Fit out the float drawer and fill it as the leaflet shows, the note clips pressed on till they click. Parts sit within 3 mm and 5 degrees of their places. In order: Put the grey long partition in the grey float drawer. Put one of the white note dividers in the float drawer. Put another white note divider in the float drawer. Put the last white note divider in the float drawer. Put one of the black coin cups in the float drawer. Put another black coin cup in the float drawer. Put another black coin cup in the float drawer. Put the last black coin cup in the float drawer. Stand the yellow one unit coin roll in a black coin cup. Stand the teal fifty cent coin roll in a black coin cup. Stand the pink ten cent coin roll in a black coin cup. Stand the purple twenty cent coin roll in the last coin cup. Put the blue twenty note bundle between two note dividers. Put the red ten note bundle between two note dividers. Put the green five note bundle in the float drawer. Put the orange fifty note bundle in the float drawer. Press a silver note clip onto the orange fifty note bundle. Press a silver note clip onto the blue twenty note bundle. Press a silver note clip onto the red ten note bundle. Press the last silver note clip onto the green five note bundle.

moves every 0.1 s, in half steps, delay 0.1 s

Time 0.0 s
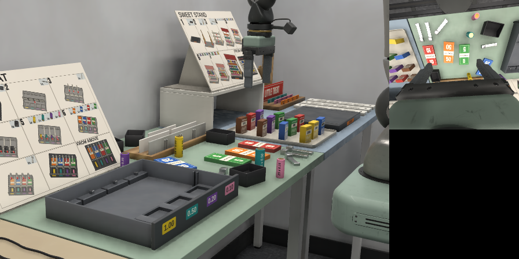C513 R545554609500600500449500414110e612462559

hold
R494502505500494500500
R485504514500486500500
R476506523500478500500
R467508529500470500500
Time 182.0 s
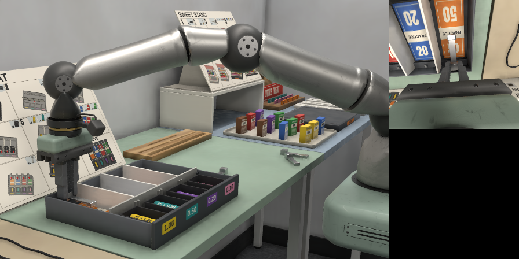C513 R438598507500600501450501414017e525523526

R498510501
R500512500
R500512500
R500512500
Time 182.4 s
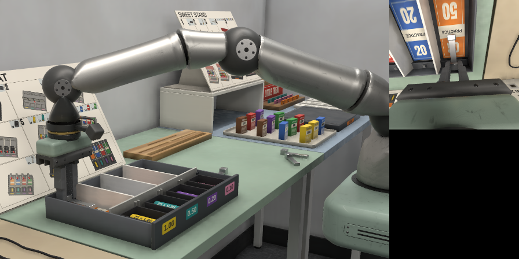C513 R438600507500600501450501414017e524525526

R500512500
R500514500
hold
hold
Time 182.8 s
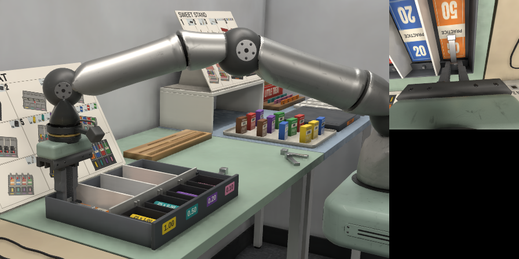C513 R438601507500600500449500414017e524525526

R500504500
R500498500
R500496500
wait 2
R500496500498500501515
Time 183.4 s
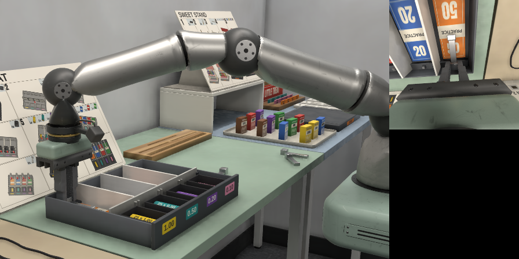C513 R438601507500600500449500414017e524525526

R500496500498500501511
hold
hold
hold
hold
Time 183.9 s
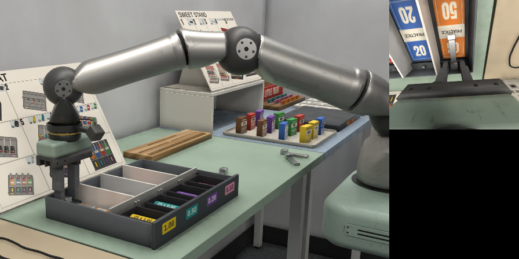C513 R437601507500600500449500414028e524524527

R500490500
R500476500
R500466500
R504462503
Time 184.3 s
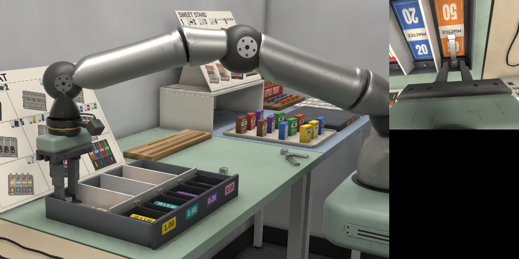C513 R438597507500600500449500414028e525523527

R519450517
R541444538
R560454555
R573472563
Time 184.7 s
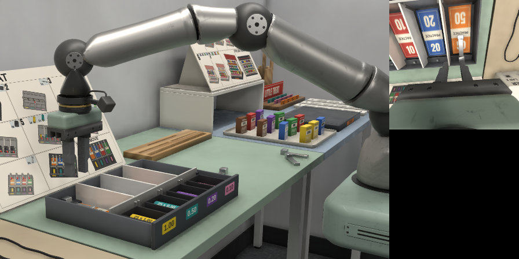C513 R444586513499600500449499414028e529512530

R578484569
R577490572
R577496572
R578498569
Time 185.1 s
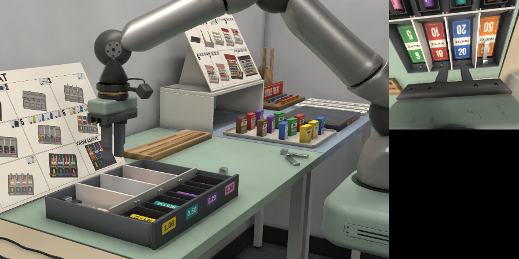C513 R461583529499600500450499414028e543493539

R578500569501500497500
R579500571
R577500572
R577498572
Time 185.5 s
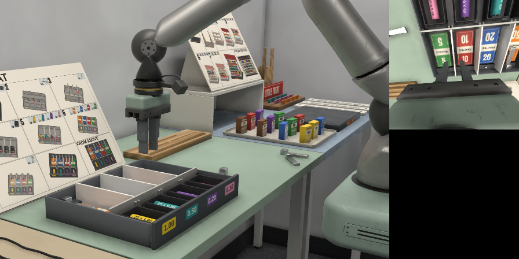C513 R478583544500600500449500414028e556481546

R579500571
R578500569
R576500570
R577500572500500500503
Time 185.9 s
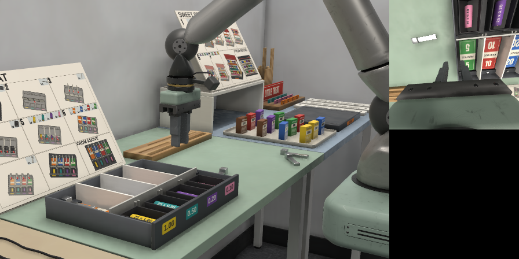C513 R496583560500600500449500414028e568474551

R579500571
R578500569
R576500570
R577498572
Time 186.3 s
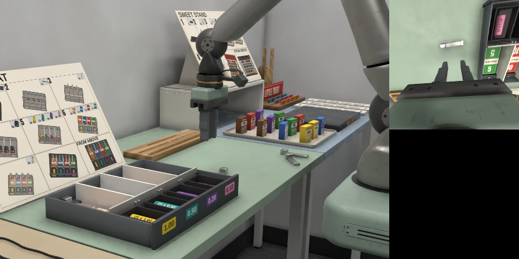C513 R513583576499600499449499414031e580469553

R577498572
R578500569
R578500569
R577500572
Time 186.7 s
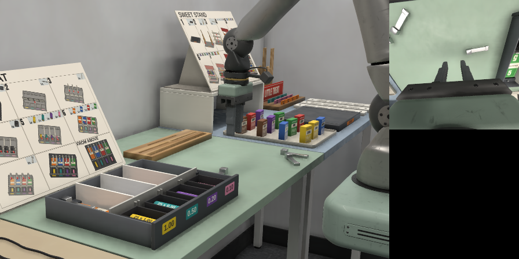C513 R531583592500600499449499414031e589467555

R577502572
R579502571502500499500
R579504571
R576508570
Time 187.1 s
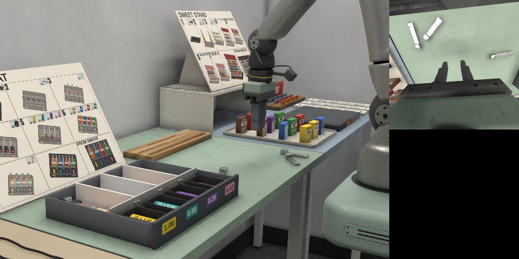C513 R548583608499600500450500414031e594466557

R576516570
R574524566
R563536556
R546546544
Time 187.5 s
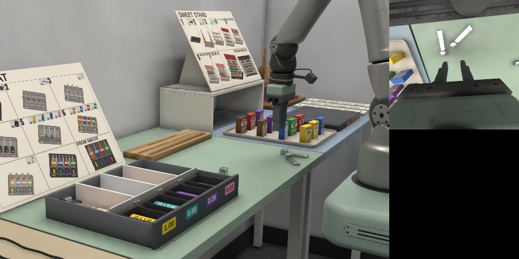C513 R565588623500600500450500414031e596467564

R526542525
R511530510e497510526
R504514503e502504514
R500504500
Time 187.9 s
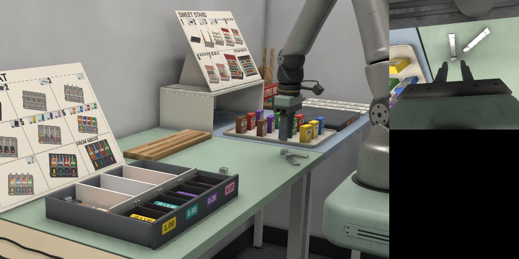C513 R570596628500600500450500414031e595470572

hold
hold
R500520500
R500538500
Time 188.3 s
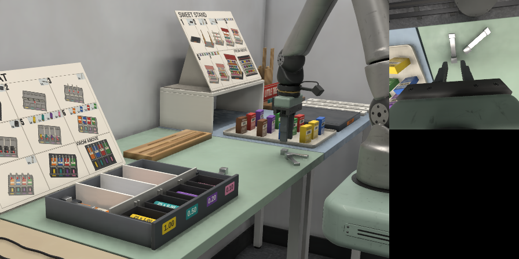C513 R570596628500600500449500414031e595470573

R498542501
R500534500
R500522500
R500510500
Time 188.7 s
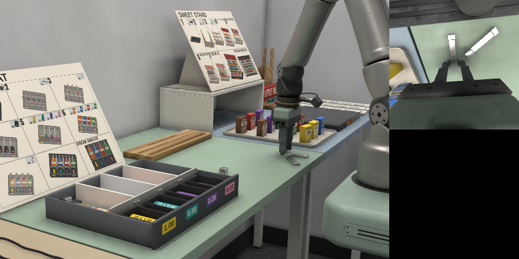C513 R570605628500600500449500414031e592473578

hold
hold
R500500500500500500469
hold
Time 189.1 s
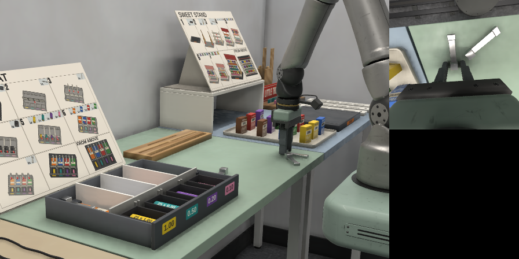C513 R570606628500600500449500414026e591474579

hold
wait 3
R500492500
R497480499
R489454490
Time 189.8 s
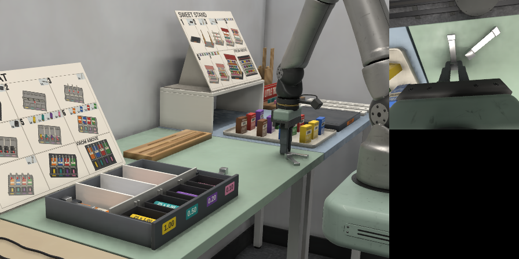C513 R570605628500600500449500414017e592473579

R476432478
R457434461
R437450448
R428466439
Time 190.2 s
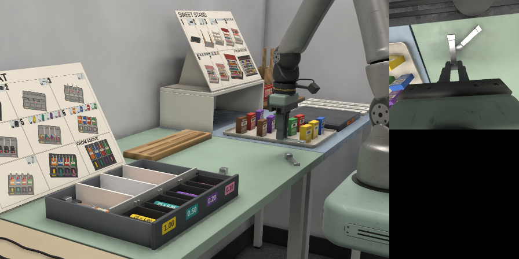C513 R564592623500600500449500414017e595468568

R425478436
R423488433
R421494434
R421498434
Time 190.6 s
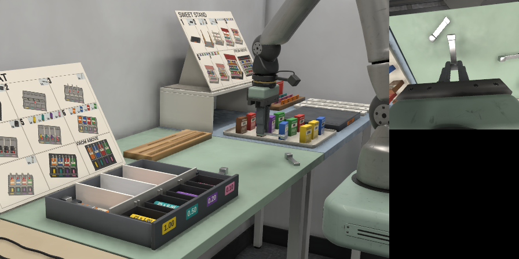C513 R547587609500600500449500414017e593467560

R421500434
R424500435
R423500433
R421500434
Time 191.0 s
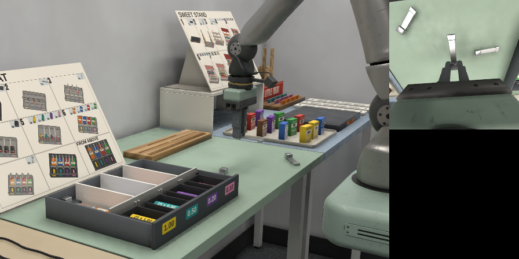C513 R530587594500600500449500414017e587467558

R421500434
R421500434
R421500434
R423500433
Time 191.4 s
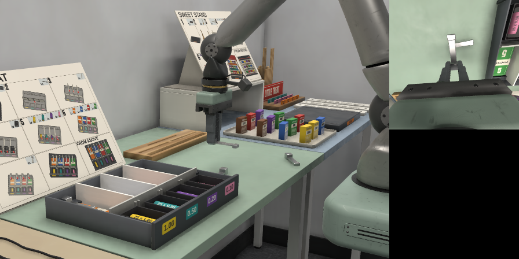C513 R512587579500600500449500414017e578470555

R424500435
R424500435
R421500434
R421500434
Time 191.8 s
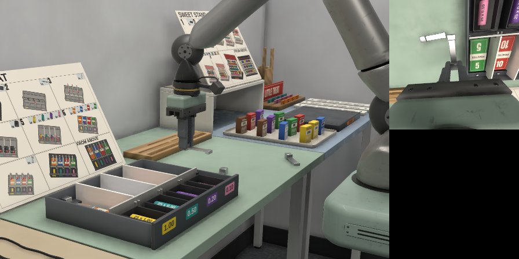C513 R497587566500600500449500414017e567475552

R421500434
R423500433
R424502435
R422502435
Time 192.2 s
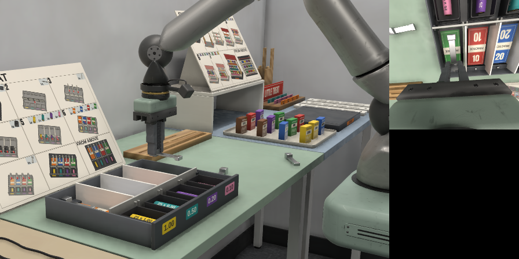C513 R477587549500600500449500414017e555482548

R421504434
R423506433
R425510436
R433518444
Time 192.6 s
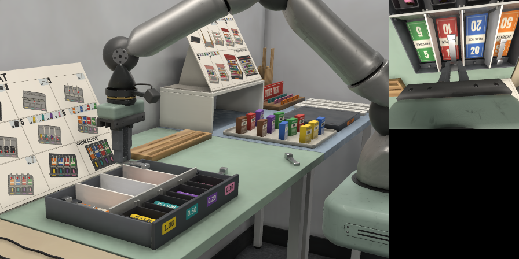C513 R460587534500600500449501414017e543493541

R447528455498500501500
R470532475
R489534492
R500530500
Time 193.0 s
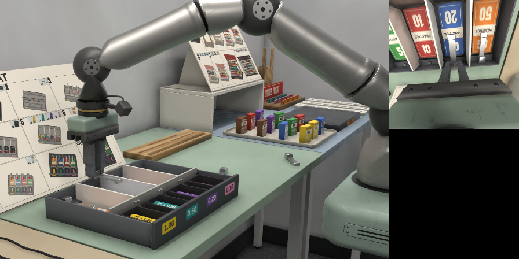C513 R449593524501600500450500414017e533505536

R501522502
R501510502
hold
R500500500
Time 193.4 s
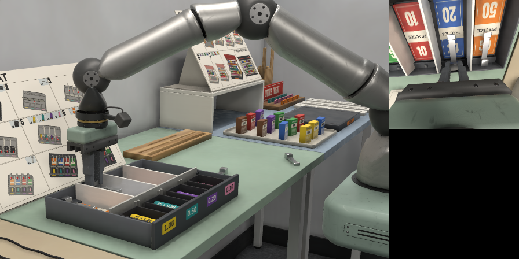C513 R448598524500600500450500414017e532507536

hold
hold
R496502502
R495506503
R496510502
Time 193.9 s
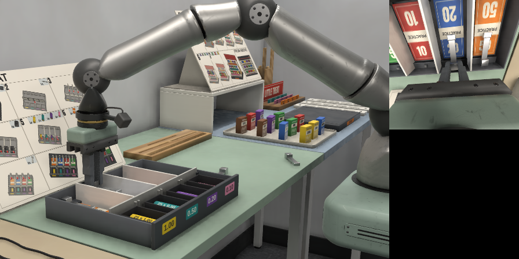C513 R448598524500600500450500414017e532507536

R498512501
R500512500
R500512500
R500512500
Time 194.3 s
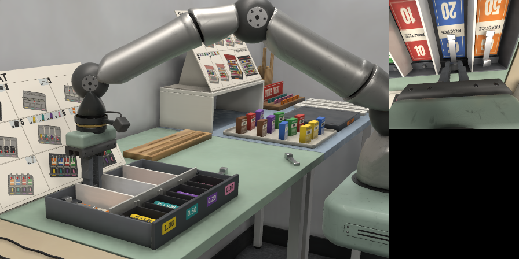C513 R448601524500600500449500414017e531509536

R500512500
R500514500
hold
hold
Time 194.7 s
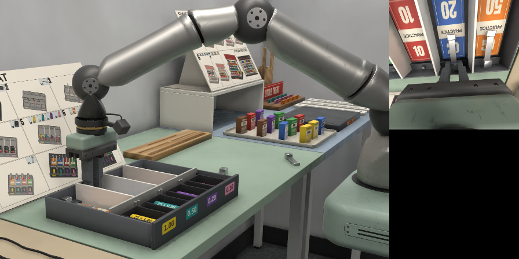C513 R448601524500600500450500414017e531509536

R500504500
R500498500
hold
hold
R500498500500500500514
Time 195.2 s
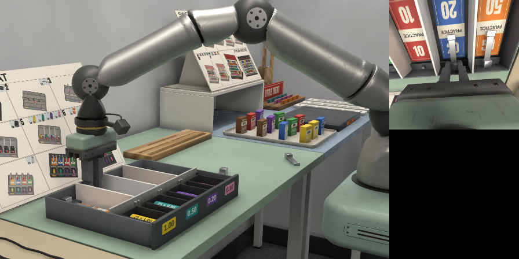C513 R448601524500600500450500414017e531509536

R500498500500500500511
hold
hold
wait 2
R500488500
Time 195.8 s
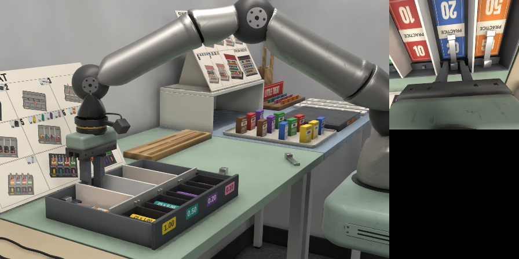C513 R448601524500600500450500414028e531509536

R500474500
R502464499
R505462502
R520452515500506500500
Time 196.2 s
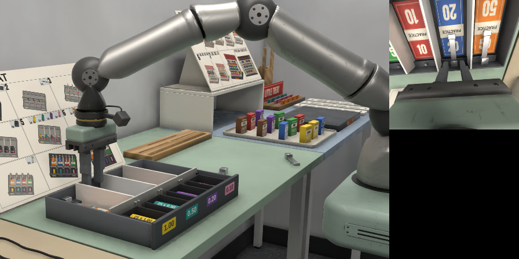C513 R448596524500600500449500414028e532507536

R542446531500512500500
R563456547500516500500
R576472556499516498500
R581484561499516498500
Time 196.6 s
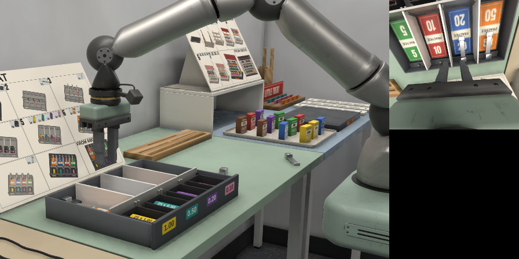C513 R456586531499600500443500418028e541495539

R582490560502516499500
R583496562502516499500
R583498562499516498500
R583500562499516498500
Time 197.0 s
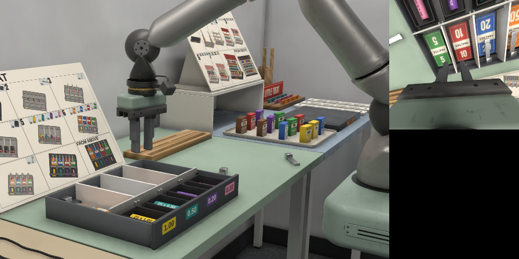C513 R475583545499600500433500426028e555482544

R583498562500516500500
R582498560500516500500
R582500560501516497500
R581500563501516497500
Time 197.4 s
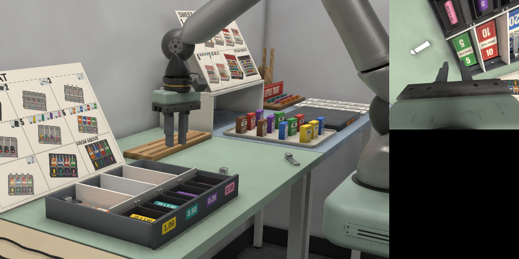C513 R493583558499600500424499435028e568474548

R581500563500516500503
R583500562500516500500
R582500560500516500500
R583500562501516497500
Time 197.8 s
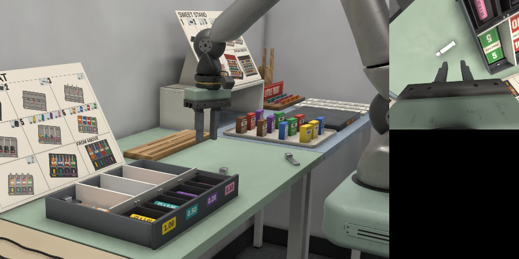C513 R512583573500600500417499445031e580469550

R583500562501516497500
R581500561500516500500
R582500560500516500500
R583500562500516500500
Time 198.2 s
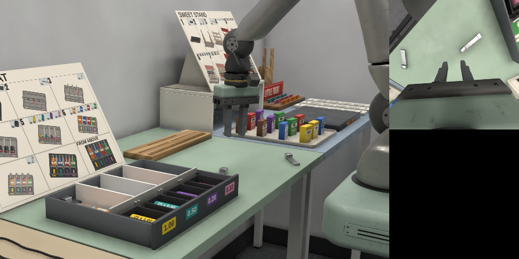C513 R531583586500600500410500456031e590466551

R581502563502516499500
R583504562501516497500
R582508560499516498500
R581516561500516500500
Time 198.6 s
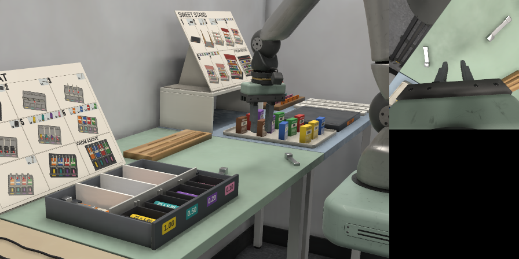C513 R549584600500600500405500467031e596464552

R577524558502516499500
R566536548502516499500
R551546537500514500500
R531542523500508500500
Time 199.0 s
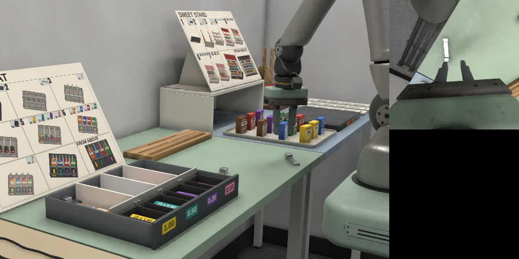C513 R566589613500600500402500480031e596465558

R511530510502506499500
R501514502
R500504500
hold
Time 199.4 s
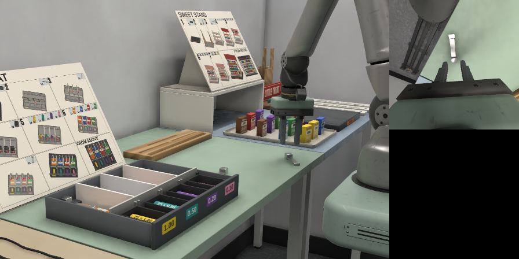C513 R570596616500600500401500485031e593467563

R500500500
R500504500
R500520500
R500536500
